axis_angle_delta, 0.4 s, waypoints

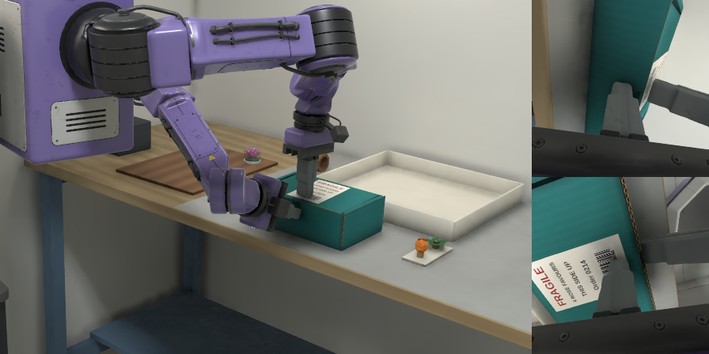R 541 -107 90, -3 0 -100, -99 -11 3, 0. L 498 -119 55, 88 20 -42, 41 9 91, 0. Base. Camera -504 -1250 614, 61 73 -31, 78 -62 5

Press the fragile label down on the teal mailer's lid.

right position: 6.9 3.5 0.9; rotation: -0.40 0.89 0.21 0.2
left position: 0.0 0.0 0.0; rotation: 0.07 0.98 -0.21 0.1
base: 0.0 0.0 0.0
